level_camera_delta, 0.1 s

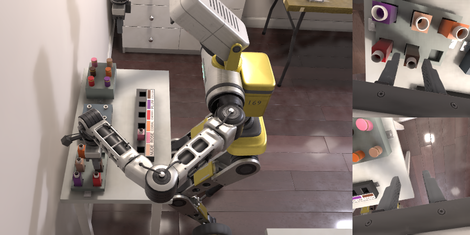R -160 949 1277, 0 100 0, -3 0 100, 40. L -186 1075 700, 1 100 0, -3 0 100, 40. Base. Camera 1153, 6 76 64, 100 -8 0

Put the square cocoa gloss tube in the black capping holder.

R500500500500500500500 L501519501500500501500 B500500500
